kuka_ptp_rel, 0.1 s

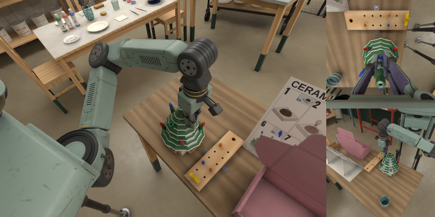R joints -31 109 60 119 58 105 11, 513 -196 178, 1 2 -100, -95 31 0, 11. Torso joints 563. Base. Camera 217 -320 650, 49 40 -78, 51 -85 -11

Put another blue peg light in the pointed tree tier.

PTP_REL {A1 0.00, A2 0.02, A3 -0.06, A4 0.04, A5 -0.01, A6 -0.05, A7 -0.08}
GRIP(15.3)
